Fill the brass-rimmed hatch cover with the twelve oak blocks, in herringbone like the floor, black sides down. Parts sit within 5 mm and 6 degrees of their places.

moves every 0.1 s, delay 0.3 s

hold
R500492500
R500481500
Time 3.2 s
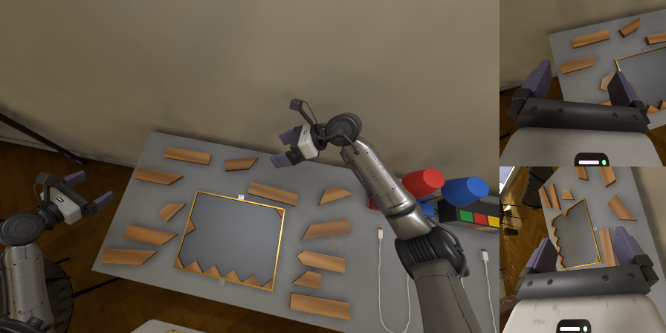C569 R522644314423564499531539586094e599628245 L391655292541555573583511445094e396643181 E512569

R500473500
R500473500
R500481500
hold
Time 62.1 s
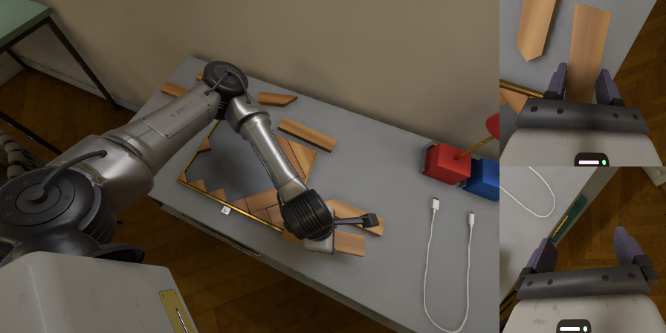C564 R610624188543588521542501409094e574587098 L549643271548587492483500401048e486595342 E556563

L467501554500483500500e439489515
L460500553500483500500e435487510
L451500547501483500500e430486506
L449505535500485500500e436488500
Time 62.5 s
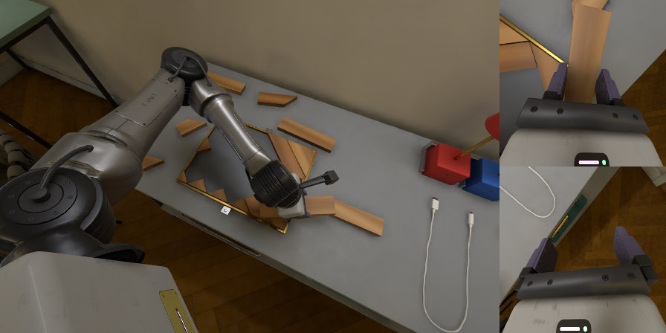C564 R610625188543588521542501409094e574587098 L535644292548587503507500400048e462593351 E556563

L454513520500489501500
L470515508500493501500
L487512502
L497507501
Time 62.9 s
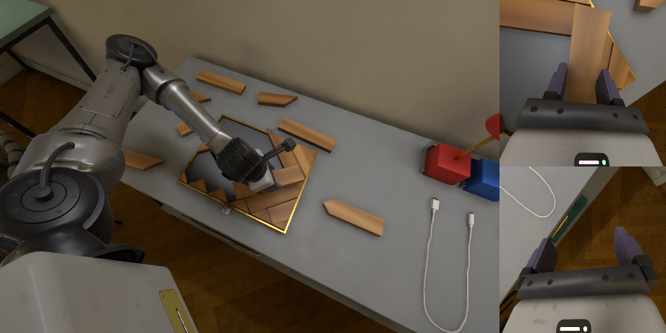C564 R610625188543588521542501409094e574587098 L515645310546587514530500405048e435587353 E556563

L500503500
L500501500
hold
hold
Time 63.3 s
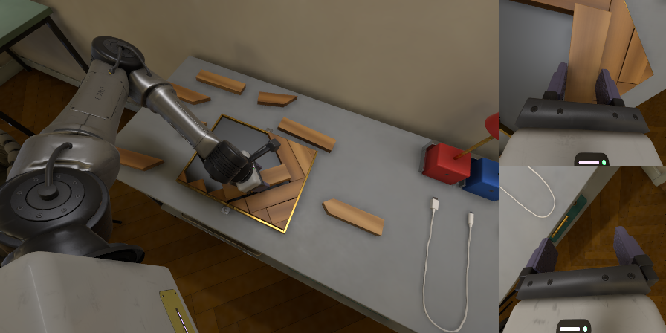C564 R610624188543588521542500409094e574587098 L509650311545588516534500406048e427588352 E556563

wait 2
L500501500500500501500
L501503500499500503500
L501505500
L501506500
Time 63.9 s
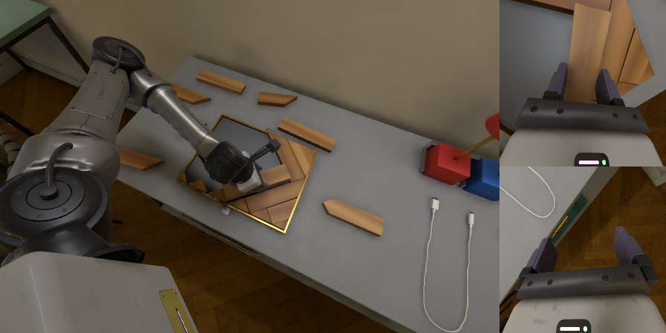C564 R610624188543588521542500409094e574587098 L510650311545588516533500406048e427588352 E556563

L501505500
L502502499
hold
L501501500
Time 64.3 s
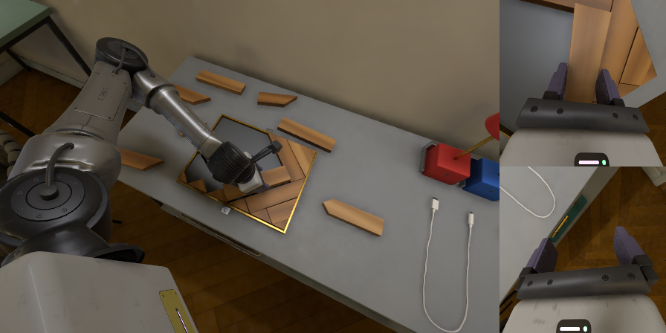C564 R610624188543588521542500409094e574587098 L510652311543589515533500406048e428589352 E556563

L500503500500500498500
L500504500501500497500
L499505499
L500505499
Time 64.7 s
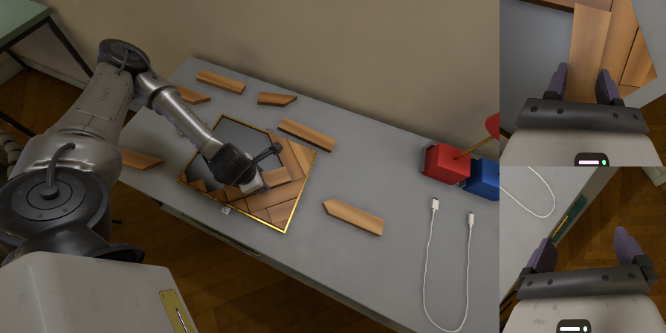C564 R610624188543588521542500409094e574587098 L511652310543589515533500406048e429590352 E556563

L500504499
hold
hold
hold
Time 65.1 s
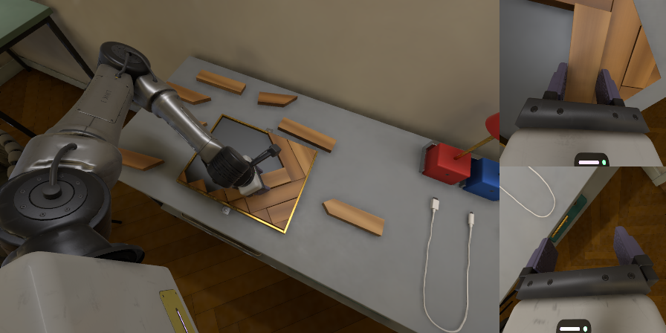C564 R610624188543588521542500409094e574587098 L510655310545588516534500406048e429591352 E556563

hold
L500501500500500500518
hold
hold
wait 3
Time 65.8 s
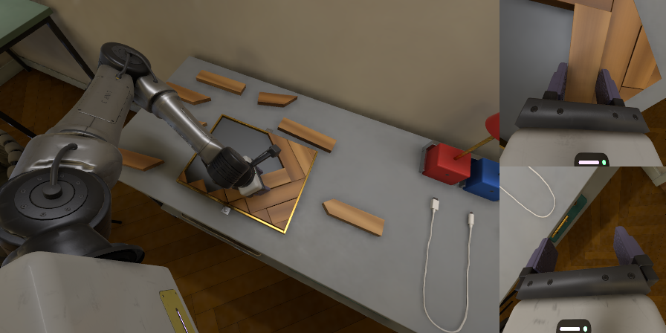C564 R610625188543588521542500409094e574587098 L510655310545588516534500406051e428591352 E556563

L507494506
L520483518
L518470528500502500500
L500462532500504501500
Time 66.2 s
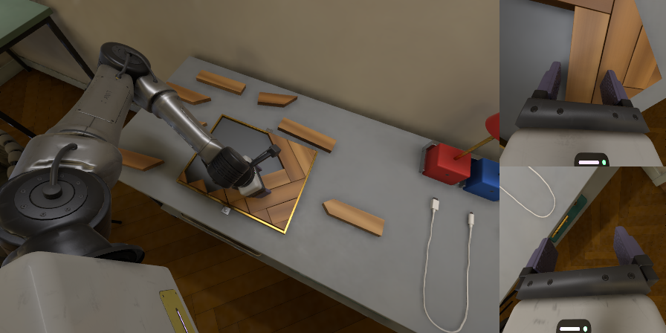C564 R610625188543588521542500409094e574587098 L510655310545588516534500406066e428591352 E556563

L476466535500506502500
L459481539499509503500
L453494540499511503500
L453499539499511503500
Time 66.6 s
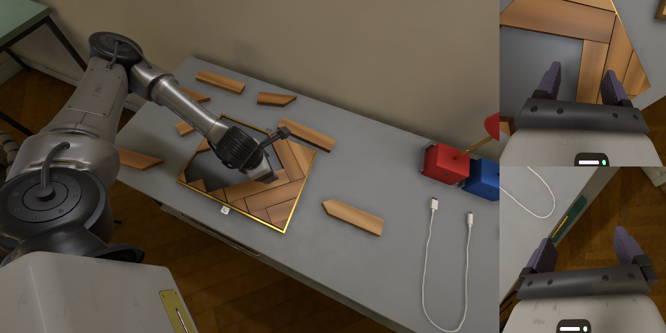C564 R611624188544588521542500409094e573587098 L515644320545588515531500405066e425584353 E556563

L454500537500511503500
L455501535500511503500
L458501535500511504500e468488480
L460501538500512504500e475492483
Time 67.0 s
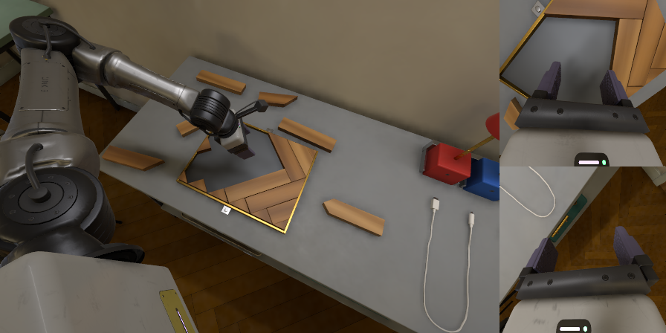C564 R610624188543588521542501409094e574587098 L497639336543590507517500402066e401573345 E556563

L462500542500512504500e482495486
L463500544500512504500
L463501545501511504500
L463501547501511503500
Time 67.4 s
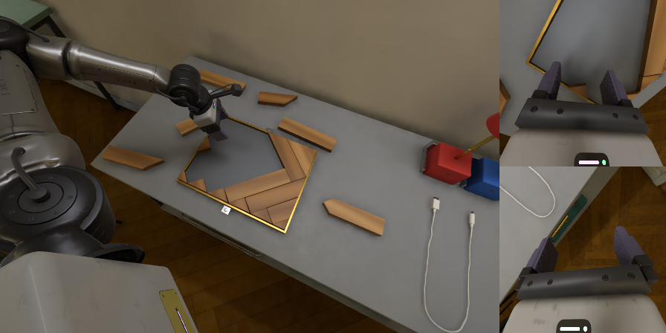C564 R610624188543588521542501409094e574587098 L479639351539592501502500400066e387567336 E556563

L463501547501512503500
L463501548501512504500
L464501548501511504500
L464501548501511504500
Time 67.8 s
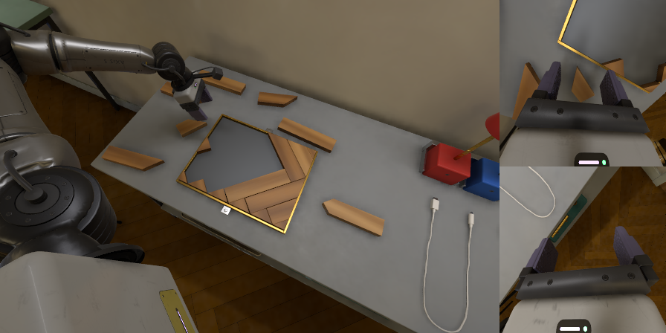C564 R610624188543588521542500409094e574587098 L464640369534594495486500401066e383566333 E556563

L464503547502511503500
L466508545502511503500
L473516537502509503500
L485525522501506503500
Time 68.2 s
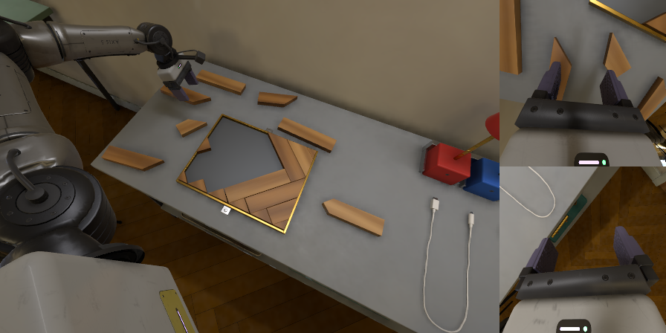C564 R610624188543588521542500409094e574587098 L448640389529595491470500404066e386566335 E556563

L494526509501503502500
L499518502
L500509500
hold
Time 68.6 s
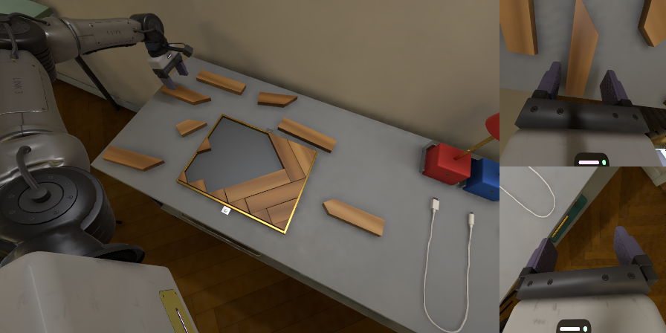C564 R610625188543588521542500409094e574587098 L437646404524596489459500409066e393570341 E556563

hold
hold
hold
hold
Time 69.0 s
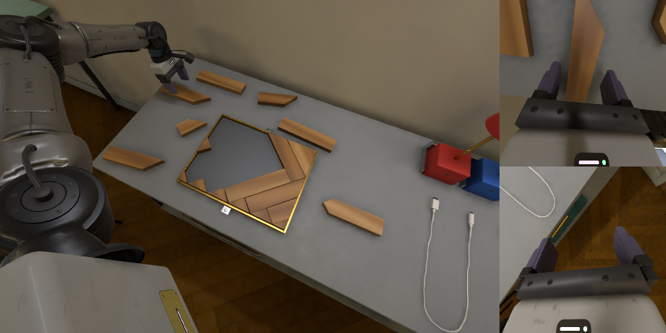C564 R610624188543588521542500409094e574587098 L437651405523597490458500409066e396571342 E556563

L501508500
L503515499
L504518498
L503516499500501500500
L501511500
